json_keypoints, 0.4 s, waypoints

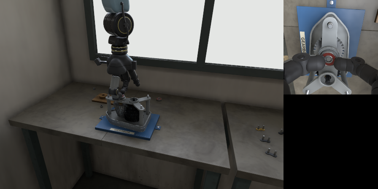R 524 295 121, 0 0 -100, 83 56 0, 13, tips 0 -21 154, 30 125 157, 0 15 153, -30 123 158. Camera 147 -300 463, 57 70 -43, 78 -63 1
{"arm": {"points": [524.5, 295.6, 241.3, 510.6, 286.0, 121.4, 537.7, 304.4, 121.2], "thumb": [0.0, -21.0, 153.7], "index": [30.3, 124.9, 156.6], "middle": [0.0, 15.1, 153.4], "ring": [-30.3, 123.3, 158.3]}}

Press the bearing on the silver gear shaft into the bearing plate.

{"arm": {"points": [524.1, 296.1, 221.8, 513.0, 288.4, 102.0, 533.1, 302.0, 101.7], "thumb": [0.0, -16.1, 153.9], "index": [30.3, 116.7, 163.7], "middle": [0.0, 9.2, 154.5], "ring": [-30.3, 113.6, 166.0]}}
